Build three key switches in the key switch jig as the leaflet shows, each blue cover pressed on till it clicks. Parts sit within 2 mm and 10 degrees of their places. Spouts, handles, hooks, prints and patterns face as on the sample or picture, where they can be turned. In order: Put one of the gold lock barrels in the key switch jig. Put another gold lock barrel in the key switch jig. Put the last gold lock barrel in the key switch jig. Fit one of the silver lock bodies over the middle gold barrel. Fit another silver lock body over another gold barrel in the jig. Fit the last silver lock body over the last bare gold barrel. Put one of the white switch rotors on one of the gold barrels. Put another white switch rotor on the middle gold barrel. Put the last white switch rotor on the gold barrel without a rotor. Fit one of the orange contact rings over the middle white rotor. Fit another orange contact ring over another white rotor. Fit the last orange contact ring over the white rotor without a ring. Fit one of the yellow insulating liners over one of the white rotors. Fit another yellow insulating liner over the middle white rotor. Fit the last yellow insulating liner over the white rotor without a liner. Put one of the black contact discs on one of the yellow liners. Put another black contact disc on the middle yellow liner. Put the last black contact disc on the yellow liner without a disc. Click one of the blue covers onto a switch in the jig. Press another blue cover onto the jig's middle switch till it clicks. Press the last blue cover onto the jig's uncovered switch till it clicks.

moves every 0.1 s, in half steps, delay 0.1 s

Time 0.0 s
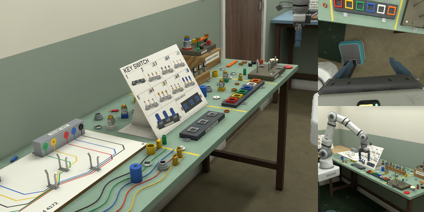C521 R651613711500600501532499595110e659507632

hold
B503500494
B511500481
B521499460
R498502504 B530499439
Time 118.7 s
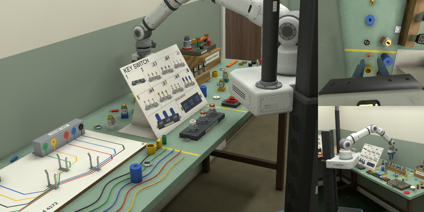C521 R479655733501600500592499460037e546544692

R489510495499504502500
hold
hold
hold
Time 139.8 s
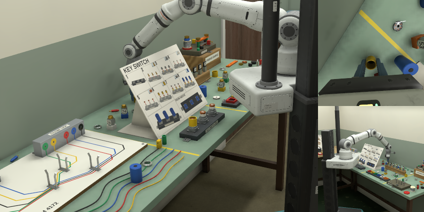C521 R469671719500600500597500524030e537559685

hold
R500498500500500500495
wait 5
R501484498
R501464498
R500426500
R503398499
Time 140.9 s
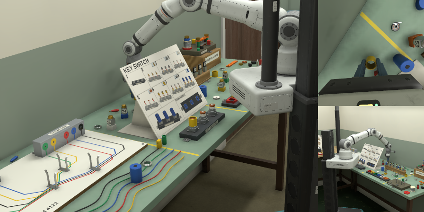C521 R469666719500600500597500524030e537556685

R509376489
R522372472
R535370456
R544374447
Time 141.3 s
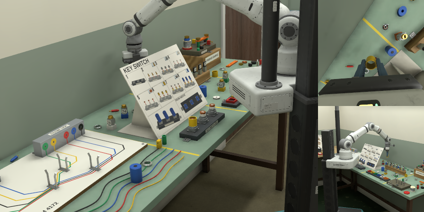C521 R472642716500600500597500524030e543539682

R550376441
R551378439
R550378441
R549380440
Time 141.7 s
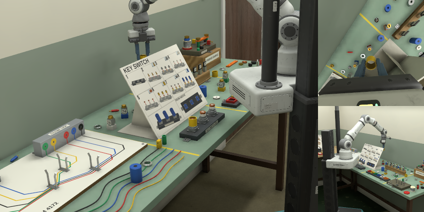C521 R482617704500600500597500524030e555516672

R549394440
R552414437
R564446423
R576476410
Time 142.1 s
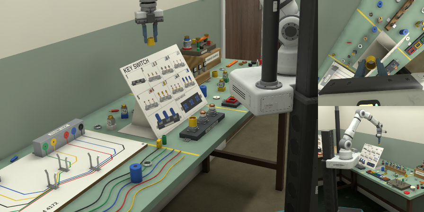C521 R492597692500600500597500524030e569501663

R584498403
R580514405
R573546413
R568578420
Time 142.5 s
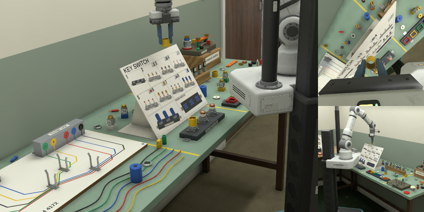C521 R508598673500600500597500524030e584491653

R564598425
R564602425
R565604425
R565604425
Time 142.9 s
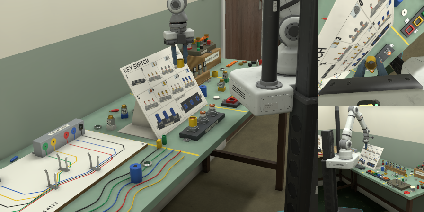C521 R521617657500600500597500524030e584491648

R563604426
R560600428500500500500
R555590436
R544576451
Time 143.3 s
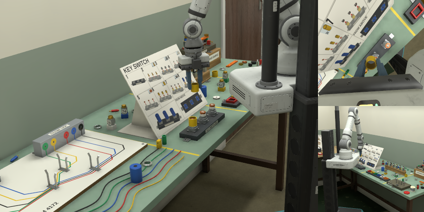C521 R534638642500600500597500524030e575495643

R527556470
R513538484
R505518493
hold
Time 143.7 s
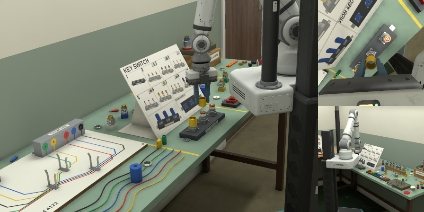C521 R539649636500600500597500524030e565501638

R500500500
hold
hold
R499508502
R499516502
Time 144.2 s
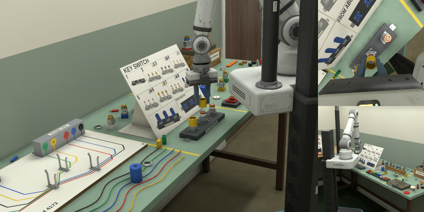C521 R539650636500600500597500524030e564502638

R499524502
R500526500
R502526501
R500528500
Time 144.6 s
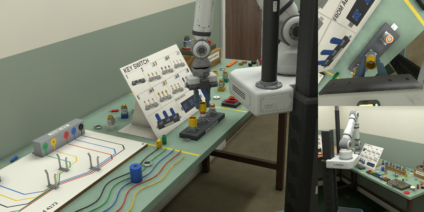C521 R539654637500600500597500524030e560505638

R500530500
R500530500
R500520500
R500510500
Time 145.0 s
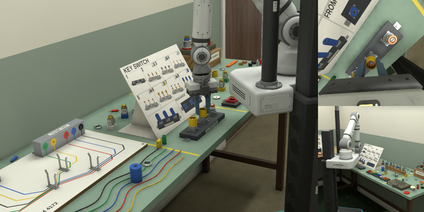C521 R539660637500600500597500524030e555510638

R500504500
hold
hold
R500500500500500500512
hold
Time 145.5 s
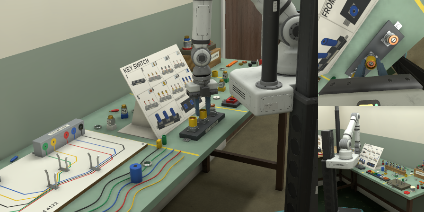C521 R539661637500600500597500524030e554511638

hold
hold
R500500500
hold
R500490500
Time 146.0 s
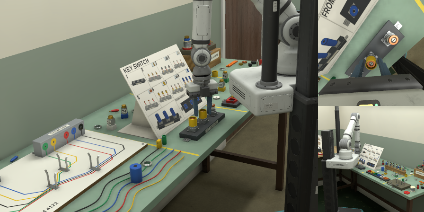C521 R539661637500600500597500524042e554511638

R500472500
R500458500
R500456500
R500466500
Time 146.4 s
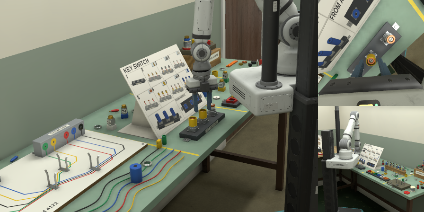C521 R539655637500600500597500524042e558507638

hold
hold
hold
hold
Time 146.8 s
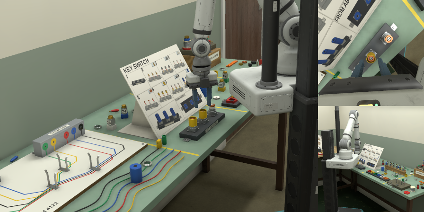C521 R539652636500600500597500524042e562504638

B500500499
B500500490
B500500473
R501500503 B500500451
R501500503500502500500 B500500431
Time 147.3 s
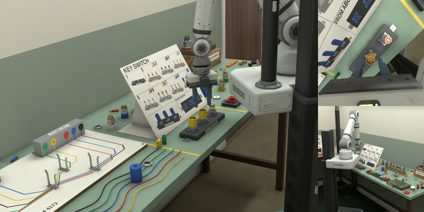C521 R539652639500600500598500522042e562504639

R501500503 B499501419
B498501412
B498501415
B498501427
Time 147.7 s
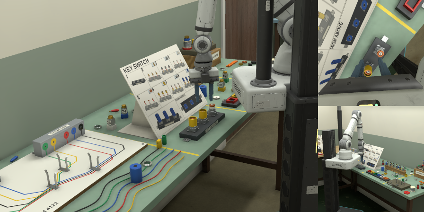C521 R542652652500600500600500506042e565504649

B499502447
hold
hold
R500500500
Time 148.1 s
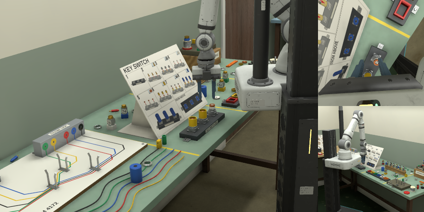C521 R545652660500600500600500496042e568504655

R499500497500498500500
hold
hold
hold
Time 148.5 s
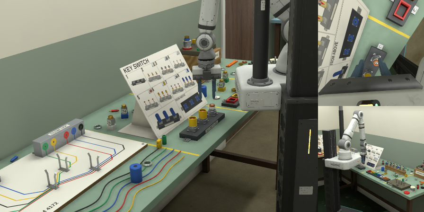C521 R546652660500600500600500497042e568504655

R505500513500504500503 B500500500
R511500531500510500500
R523500559500518500500
R532500585500526500500
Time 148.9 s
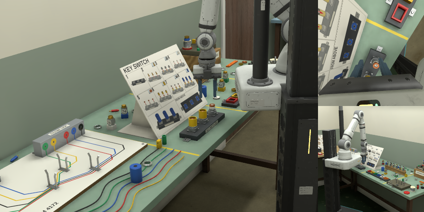C521 R547652664500600500600500492045e568504658

R542502608500532500500
R545502620500536500500
R547502628500540500500
R546502629503540499500
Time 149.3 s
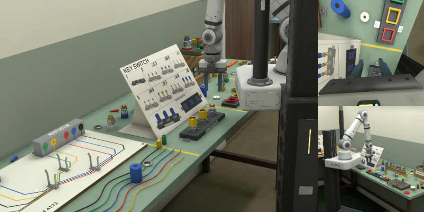C521 R555653686500600499595500470045e574504672

R546502629503540499500
R544502629501538498500
R541500632500538500500
R536502632502538501500
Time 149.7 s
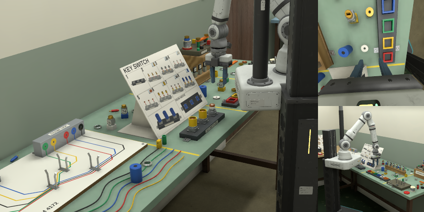C521 R565653712500600499584500445045e583506689

R532502632503540499500
R529502633501540498500
R524502635501540498500
R521502637503538499500
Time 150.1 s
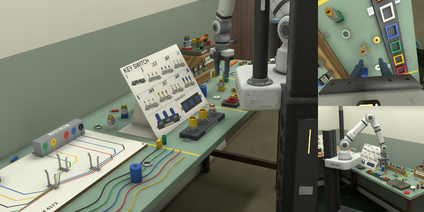C521 R571653739500600499565499424045e592511702

R515502636503538499500
R509502636502540501500
R502502637500540500500
R495502637500538500500
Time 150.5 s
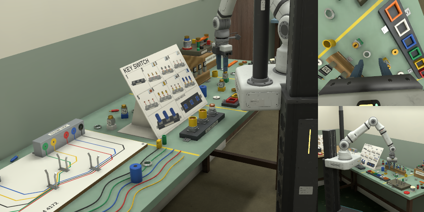C521 R574654766500600500542500409045e597520713

R490504634503538499500
R484508628503536499500
R482512612502532501500
R480516589502526501500
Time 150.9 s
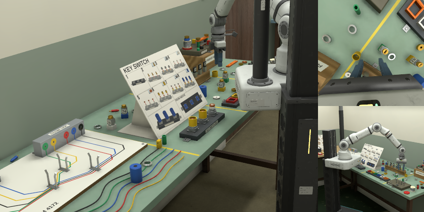C521 R572655793500600499517499402045e597535724

R486512561502518501500
R489508537503512499500
R495502517
hold
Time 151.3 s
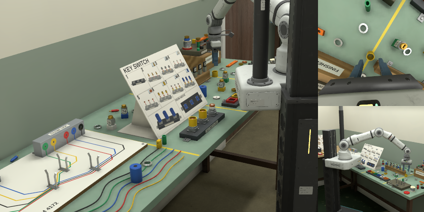C521 R570657804500600500505500400045e597548730

hold
hold
hold
R500512500
R500526500
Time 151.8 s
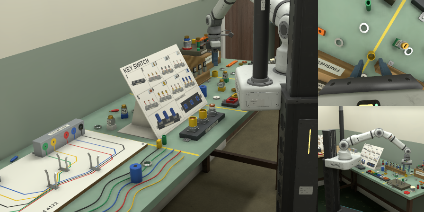C521 R569657805500600501505500400045e596549731

R500542500
R500550500499500502500
R501548498
R501540498
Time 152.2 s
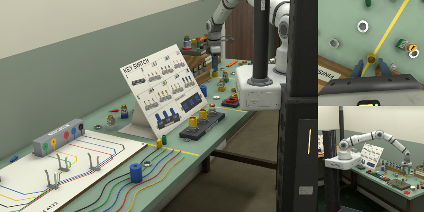C521 R569666805500600500505500400045e596554732

R500526500
R500516500
R500506500
hold
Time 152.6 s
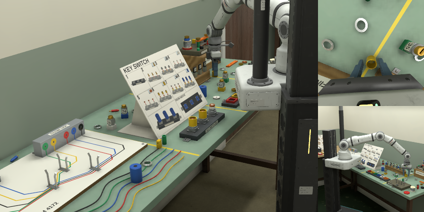C521 R570671805500600500505500400045e596558733

hold
R500500500500500500481
hold
hold
hold
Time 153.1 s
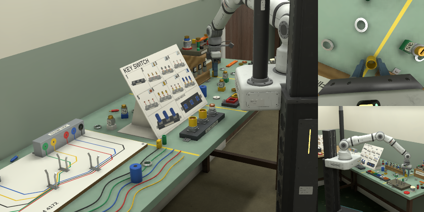C521 R570671805500600500505500400034e596559733

hold
hold
R500498500500500500495
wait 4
R500486500
R500466500
R500436500
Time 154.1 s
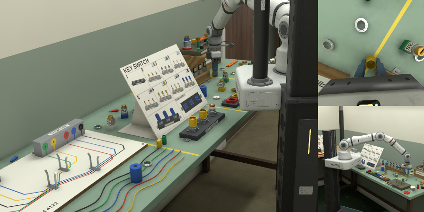C521 R570670805500600500505500400030e596558733

R500416496
R499416487498494499500
R501432470498488499500
R504456439500474500500
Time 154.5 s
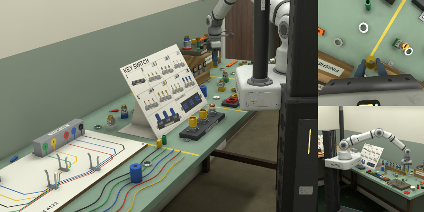C521 R569656804500600500506500400030e597547730

R506474407500462500500
R505486379500450500500
R501492366498446499500
R499496361498444499500
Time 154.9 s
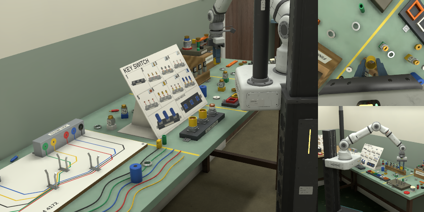C521 R570649787500600500530501405030e597531721

R497498360498442499500
R497500360498442499500
R493500361498442499500
R491500360497442501500
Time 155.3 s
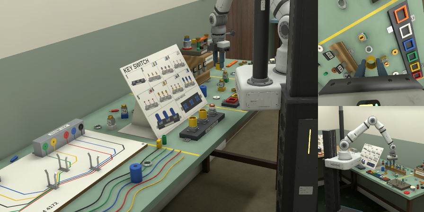C521 R570649759500600500565500424030e595516709

R488500361499442502500
R486500362500444500500
R483498363498444499500
R481498362498442499500
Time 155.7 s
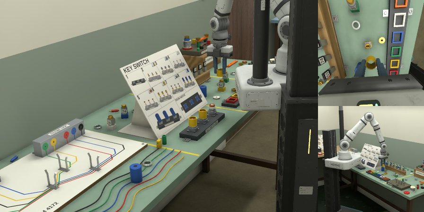C521 R567649731500600501590500456030e591508697

R479500363497442501500
R474500364497442501500
R471500365498444499500
R469498366500444500500
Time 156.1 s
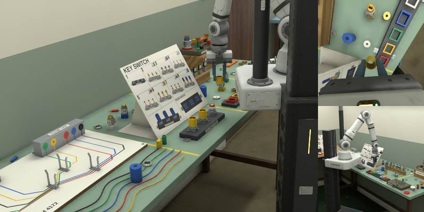C521 R563649703500600500600500495030e584503683

R467500365499442502500
R464500366497442501500
R464500373498446499500
R466500389498452499500
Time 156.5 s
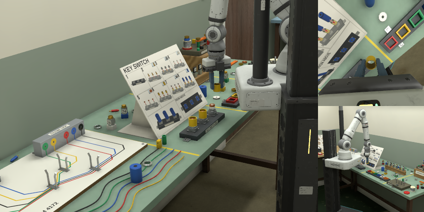C521 R557649676500600500594500535030e577500667

R469500407499460502500
R477500436497472501500
R484500461498484499500
R492500484
